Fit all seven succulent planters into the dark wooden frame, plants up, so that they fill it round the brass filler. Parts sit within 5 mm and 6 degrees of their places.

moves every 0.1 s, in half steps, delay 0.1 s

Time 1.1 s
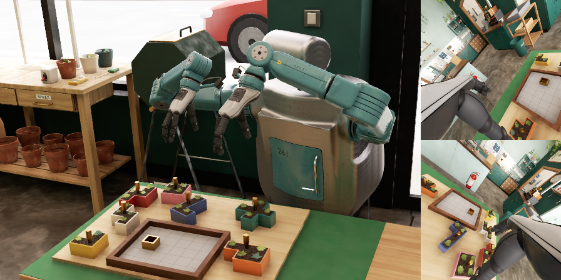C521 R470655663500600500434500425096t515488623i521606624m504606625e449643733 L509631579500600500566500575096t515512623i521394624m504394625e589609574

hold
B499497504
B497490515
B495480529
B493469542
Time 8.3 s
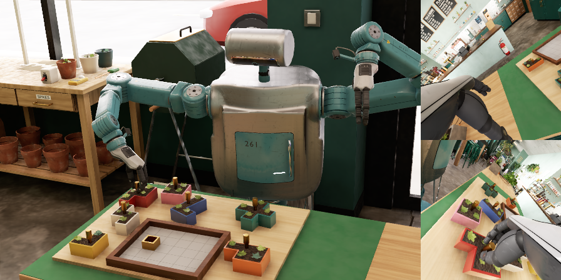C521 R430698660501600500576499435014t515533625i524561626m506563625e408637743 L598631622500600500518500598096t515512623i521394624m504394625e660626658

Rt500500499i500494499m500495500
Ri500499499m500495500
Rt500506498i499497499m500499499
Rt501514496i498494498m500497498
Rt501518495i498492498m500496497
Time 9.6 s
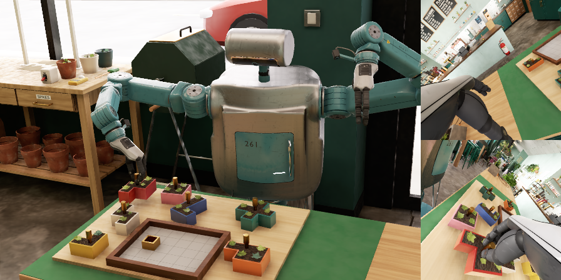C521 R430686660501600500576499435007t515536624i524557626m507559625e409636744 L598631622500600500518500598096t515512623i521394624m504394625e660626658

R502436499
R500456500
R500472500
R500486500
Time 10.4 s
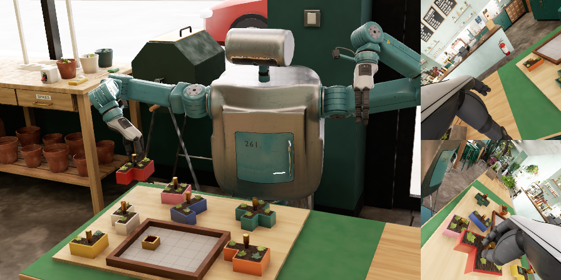C521 R430673660501600500576499435006t515536624i525556626m506559625e408636743 L598631622500600500518500598096t515512623i521394624m504394625e660626658

R513498456500526500500
R517498437498538501500
R522500419498548501500
R523500406498556501500
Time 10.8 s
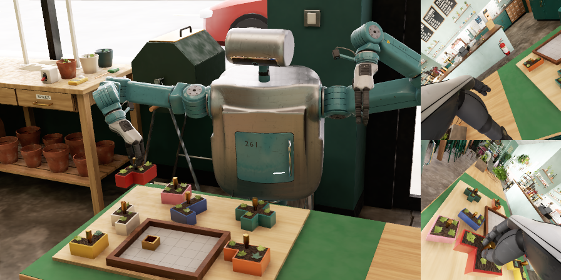C521 R433673649500600500559500419006t515536624i525556626m506559625e405640734 L598631622500600500518500598096t515512623i521394624m504394625e660626658

R526500401500560500500
R528498400498562501500e494546386
R527496398496564501500e506538378
R527494398496564501500
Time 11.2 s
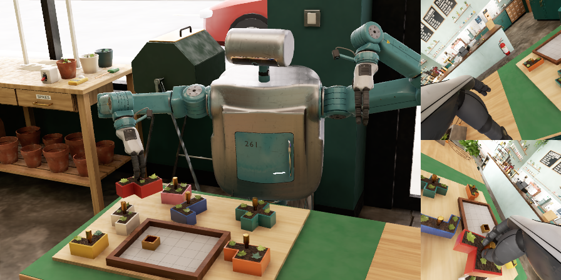C521 R438674628500600500518500402006t515536624i525556626m506559625e404649710 L598631622500600500518500598096t515512623i521394624m504394625e660626658

R527496398497562499500
R527498398498562501500 L500500500
R525498399498562501500t504519493
R525498399498562501500
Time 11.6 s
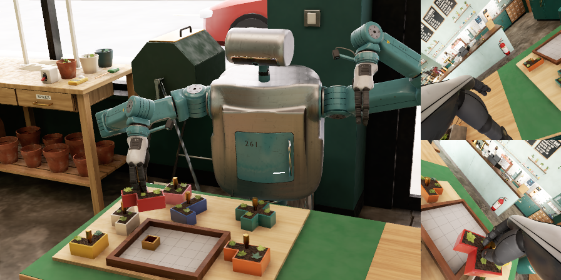C521 R444673606501600499472499404006t515536624i525556626m506559625e413654682 L598631622500600500518500598096t515512623i521394624m504394625e660626658

R526498401498560501500
R528500400499556503500e586482398
R525504403499542503500
R522512413499526503500
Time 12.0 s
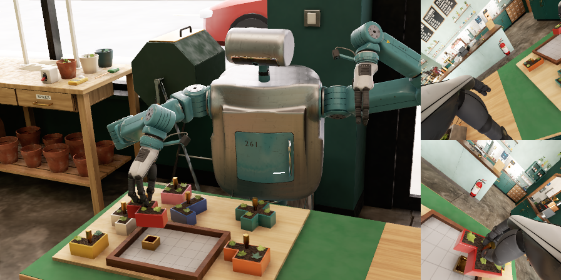C521 R450674584500600498436499424006t515536624i525556626m506559625e431651660 L598631622500600500518500598096t515512623i521394624m504394625e660626658

R515532442498512501500
R506550473
R499554492
R499544498
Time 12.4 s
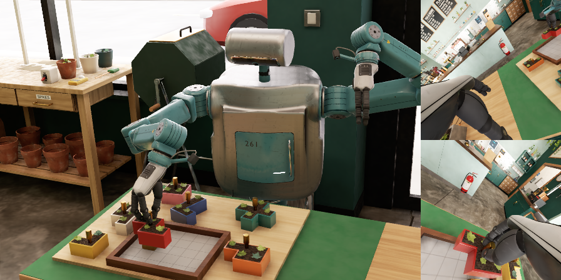C521 R452682573500600498429499429006t515536624i525556626m506559625e437655655 L598631622500600500519500598096t515512623i521394624m504394625e660626658

R500528500
R498516501
R498506501
Rt504519493i497489495m500491495
